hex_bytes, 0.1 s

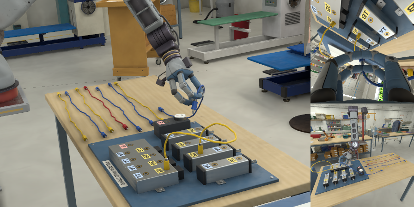R 82 483 1451, 33 72 -61, 58 35 73, 0, tips 18 -5 131, 18 4 132, -18 8 130, -18 -7 130. Base. Camera 661, -2 31 95, 100 7 0

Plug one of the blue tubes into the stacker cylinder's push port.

7B983E8FD7EB804942FFF800800800800800800800800800800800800800800800
